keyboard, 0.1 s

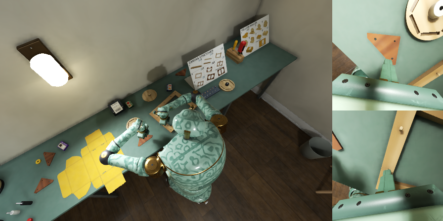R -113 1170 563, 0 100 0, 25 0 97, 0. L -272 1144 446, 0 100 -1, 26 1 97, 0. Base. Camera 1999, -8 86 51, 100 9 0

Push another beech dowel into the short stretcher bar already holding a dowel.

R> f4
